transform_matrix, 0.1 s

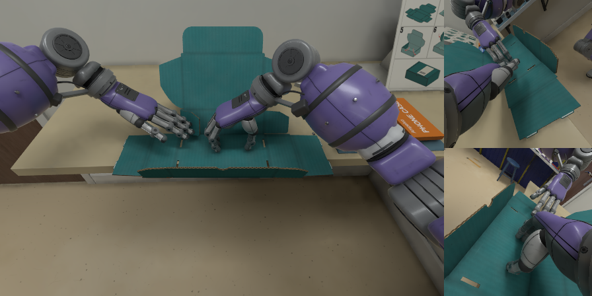R 554 -24 777, 1 0 -100, 0 100 0, 56, tips 15 10 124, 21 81 125, 4 81 125, -12 82 122. L 573 177 781, 0 0 -100, 4 100 0, 29, tips 55 -104 74, 27 -144 97, 4 -153 103, -17 -144 98. Base. Head 0 47. Camera 206 0 1143, 68 0 -73, 0 -100 0
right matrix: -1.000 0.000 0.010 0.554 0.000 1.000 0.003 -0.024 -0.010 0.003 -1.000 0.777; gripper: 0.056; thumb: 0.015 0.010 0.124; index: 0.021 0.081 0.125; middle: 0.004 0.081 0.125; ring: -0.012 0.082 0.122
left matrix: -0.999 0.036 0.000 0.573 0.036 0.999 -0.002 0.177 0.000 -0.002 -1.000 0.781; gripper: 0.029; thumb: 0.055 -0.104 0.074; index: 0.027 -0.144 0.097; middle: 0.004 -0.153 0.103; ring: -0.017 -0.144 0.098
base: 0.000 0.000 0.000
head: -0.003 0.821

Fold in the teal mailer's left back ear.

right matrix: -1.000 0.001 0.003 0.554 0.001 1.000 -0.001 -0.026 -0.003 -0.001 -1.000 0.764; gripper: 0.041; thumb: 0.015 0.015 0.124; index: 0.021 0.078 0.125; middle: 0.004 0.080 0.125
left matrix: -0.999 0.037 0.001 0.573 0.037 0.999 -0.003 0.180 -0.001 -0.003 -1.000 0.778; thumb: 0.056 -0.104 0.075; index: 0.026 -0.144 0.097; ring: -0.018 -0.145 0.097
